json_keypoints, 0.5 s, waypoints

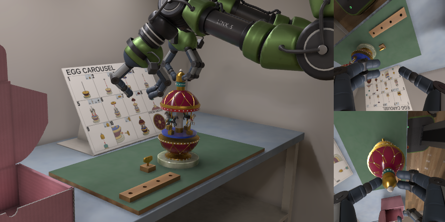R 516 32 257, -9 14 -99, -100 2 9, 27, tips 0 -23 130, 12 22 131, -12 22 131. L 487 232 241, 28 -20 -94, 58 82 0, 35, tips 0 27 129, 12 -26 131, -12 -25 130. Base. Camera -168 923 422, 62 -75 -22, -77 -64 3
{"right": {"points": [527.2, 15.7, 375.8, 539.9, 31.5, 255.2, 492.7, 32.6, 259.7], "thumb": [0.0, -22.7, 129.5], "index": [11.5, 21.7, 130.8], "middle": [-11.5, 22.0, 130.9]}, "left": {"points": [453.0, 256.0, 354.0, 502.4, 254.3, 241.3, 470.7, 209.5, 241.4], "thumb": [0.0, 26.6, 129.2], "index": [11.5, -25.5, 130.9], "middle": [-11.5, -25.1, 130.5]}, "base": [0.0, 0.0, 0.000]}

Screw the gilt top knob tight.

{"right": {"points": [532.1, 18.1, 376.5, 541.3, 37.9, 256.1, 495.4, 25.5, 260.0], "thumb": [0.0, -22.0, 129.4], "index": [11.5, 21.8, 130.7], "middle": [-11.5, 21.6, 130.8]}, "left": {"points": [453.4, 256.0, 353.9, 502.8, 254.4, 241.1, 471.1, 209.5, 241.2], "thumb": [0.0, 26.7, 129.2], "index": [11.5, -25.3, 130.9], "middle": [-11.5, -24.8, 130.5]}, "base": [-0.1, -0.1, 0.000]}
